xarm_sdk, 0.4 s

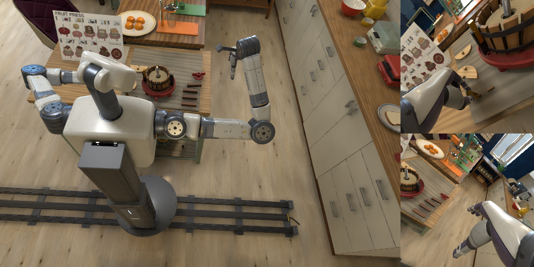R 375 -459 1286, 0 0 -100, 100 0 0, 96, tips 15 -12 123, 21 106 124, 4 106 125, -13 107 122, -28 104 102. L 510 114 925, 0 0 -100, -100 4 0, 3, tips 15 -33 125, 16 -58 126, 7 -44 68, -10 -41 60, -21 -40 55. Base. Camera -428 -269 2023, 51 -6 -86, 2 -100 8
right.set_servo_cartesian([375.2, -458.9, 1286.1, 180.0, 0.0, 90.1])
right.set_gripper_position(850)
right.move_thumb(14.9, -12.0, 123.1)
right.move_index(21.1, 105.7, 124.2)
right.move_middle(3.9, 106.3, 125.3)
right.move_ring(-12.5, 106.7, 121.6)
right.move_little(-28.1, 104.4, 102.2)
left.set_servo_cartesian([510.3, 113.9, 925.3, -179.7, 0.0, -92.3])
left.set_gripper_position(23)
left.move_thumb(14.9, -33.5, 124.9)
left.move_index(16.3, -58.2, 126.1)
left.move_middle(6.7, -44.0, 68.2)
left.move_ring(-10.0, -40.6, 60.4)
left.move_little(-21.2, -39.9, 54.9)
base.move(0.0, 0.0, 0.0)

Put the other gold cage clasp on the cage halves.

right.set_servo_cartesian([374.9, -458.9, 1285.9, 180.0, 0.0, 90.1])
left.set_servo_cartesian([508.7, 99.0, 988.4, -179.8, 0.0, -92.3])
left.set_gripper_position(0)
left.move_thumb(15.9, -43.5, 122.1)
left.move_index(17.7, -48.3, 123.0)
left.move_middle(6.7, -44.0, 65.6)
left.move_ring(-10.0, -41.6, 57.9)
left.move_little(-21.3, -40.9, 52.5)
